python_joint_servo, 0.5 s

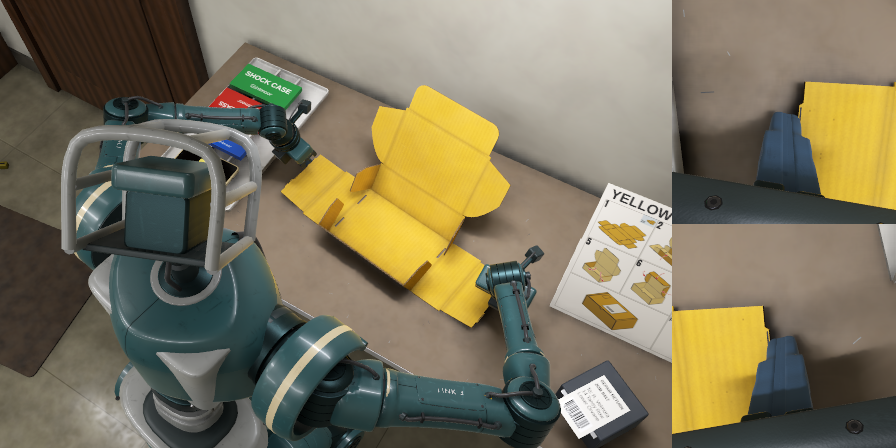R joints 68 54 -92 91 63 -52 -142, 535 -293 21, 36 6 -93, 13 -99 -2, 0. L joints 61 52 -82 91 59 -58 -142, 535 274 22, 35 -6 -94, -13 -99 2, 0. Torso joints 383. Base. Camera -171 -498 1366, 39 37 -84, 65 -76 -4
right.servo_j([1.179, 0.948, -1.608, 1.587, 1.099, -0.912, -2.471])
right.gripper.move(0.000)
left.servo_j([1.058, 0.906, -1.432, 1.596, 1.035, -1.008, -2.474])
left.gripper.move(0.000)
torso.move(0.383)
base.move(0.000, 0.000, 0.000)

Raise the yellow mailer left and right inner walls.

right.servo_j([1.045, 1.096, -1.533, 1.700, 1.032, -0.531, -2.259])
left.servo_j([0.912, 1.050, -1.345, 1.713, 0.987, -0.634, -2.263])
